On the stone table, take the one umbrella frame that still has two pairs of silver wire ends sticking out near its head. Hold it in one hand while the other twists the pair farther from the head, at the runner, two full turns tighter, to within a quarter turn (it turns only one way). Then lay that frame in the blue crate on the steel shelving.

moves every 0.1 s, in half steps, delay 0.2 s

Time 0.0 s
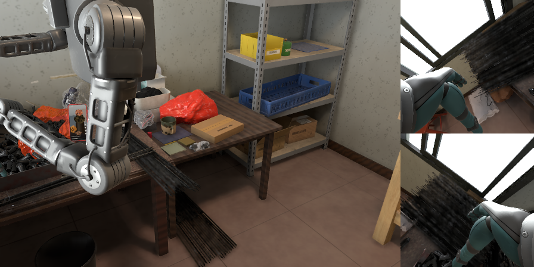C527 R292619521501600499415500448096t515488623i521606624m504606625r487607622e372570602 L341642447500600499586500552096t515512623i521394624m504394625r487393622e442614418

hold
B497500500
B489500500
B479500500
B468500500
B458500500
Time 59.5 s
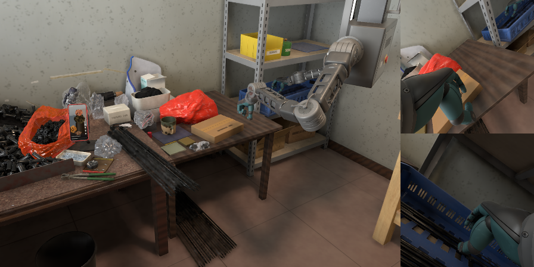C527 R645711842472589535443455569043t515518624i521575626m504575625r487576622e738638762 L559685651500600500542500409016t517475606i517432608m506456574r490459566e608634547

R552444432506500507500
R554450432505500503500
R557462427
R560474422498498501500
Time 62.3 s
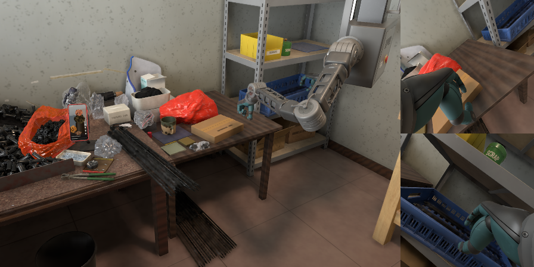C527 R680692796472590534442456569043t515518624i521575626m504575625r487576622e757584774 L559685651500600500542500409016t517475606i517432608m506456574r490459566e608634547

hold
hold
hold
hold
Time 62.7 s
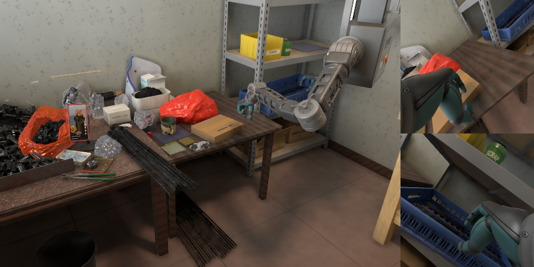C527 R680692796472590534442456569043t515518624i521575626m504575625r487576622e757584774 L559685651500600500542500409016t517475606i517432608m506456574r490459566e608634547

done
